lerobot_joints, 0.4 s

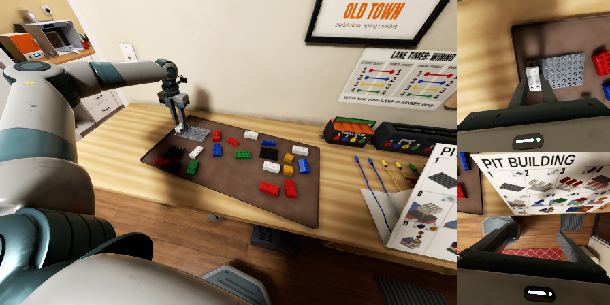R joints -6 119 23 118 -58 90 -145, 416 -436 254, 0 0 -100, 0 -100 0, 128. L joints 106 61 -113 84 99 -82 24, 625 509 40, 0 0 -100, 5 -100 0, 30. Torso joints 651. Base. Head 23 46. Camera 129 32 498, 64 27 -72, 39 -92 0
{"right_j1.pos": -5.8, "right_j2.pos": 118.5, "right_j3.pos": 23.0, "right_j4.pos": 118.3, "right_j5.pos": -57.6, "right_j6.pos": 89.5, "right_j7.pos": -144.5, "right_grip.pos": 100, "left_j1.pos": 106.4, "left_j2.pos": 61.0, "left_j3.pos": -113.0, "left_j4.pos": 84.4, "left_j5.pos": 98.6, "left_j6.pos": -82.3, "left_j7.pos": 24.4, "left_grip.pos": 24, "t1.pos": 651.4, "forward.pos": 0.0, "left.pos": 0.0, "turn_left.pos": 0.0, "pan.pos": 23.1, "tilt.pos": 45.5}

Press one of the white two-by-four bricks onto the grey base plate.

{"right_j1.pos": -5.8, "right_j2.pos": 118.4, "right_j3.pos": 22.9, "right_j4.pos": 118.4, "right_j5.pos": -57.6, "right_j6.pos": 89.5, "right_j7.pos": -144.5, "right_grip.pos": 100, "left_j1.pos": 106.5, "left_j2.pos": 61.0, "left_j3.pos": -112.9, "left_j4.pos": 84.4, "left_j5.pos": 98.6, "left_j6.pos": -82.4, "left_j7.pos": 24.3, "left_grip.pos": 0, "t1.pos": 652.0, "forward.pos": 0.0, "left.pos": 0.0, "turn_left.pos": 0.0, "pan.pos": 23.0, "tilt.pos": 45.5}
